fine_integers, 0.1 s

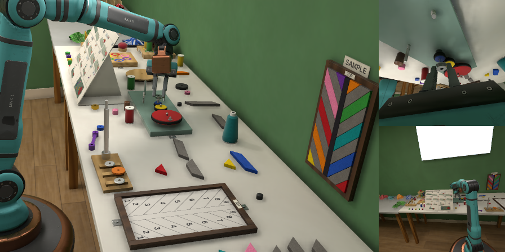R 628 -89 79, -35 -40 -85, 76 -65 0, 24. Base. Camera -290 -1436 690, 57 71 -41, 80 -59 8
62829,-8884,7942,25610,11723,-7358,2383,0,0,0

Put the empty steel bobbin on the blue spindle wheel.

62853,-8956,7635,25607,11719,-7353,0,8,-6,-1
